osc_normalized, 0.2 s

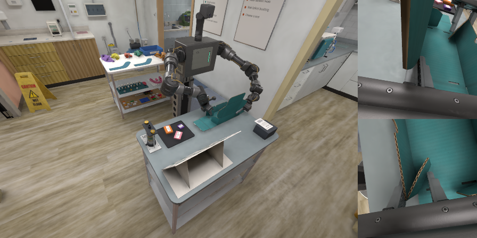R 440 -112 863, 0 51 -86, 100 2 2, 37. L 572 79 880, 2 -91 -41, -100 -3 2, 2. Base. Camera 1120 -905 1659, -61 43 -66, 55 84 4

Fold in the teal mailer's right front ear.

[0.004, -0.246, 0.008, 0.024, 0.020, -0.001, -0.05, 0.000, 0.000, 0.000, 0.000, 0.000, 0.000, 1.00, 0.000, 0.000, 0.000]
